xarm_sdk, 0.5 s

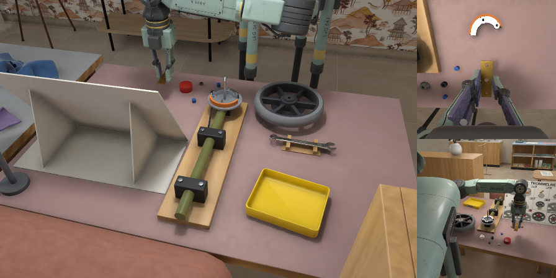R 447 -471 895, 0 1 -100, -32 -95 -1, 21. Base. Camera 1403 -389 1459, -75 4 -66, 7 100 -3
arm.set_servo_cartesian([447.5, -470.6, 895.1, -179.6, 0.1, -18.9])
arm.set_gripper_position(148)
base.move(0.0, 0.0, 0.0)

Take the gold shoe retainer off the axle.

arm.set_servo_cartesian([430.2, -496.7, 820.7, -180.1, 0.1, -19.0])
arm.set_gripper_position(0)
base.move(-0.1, 0.0, 0.0)
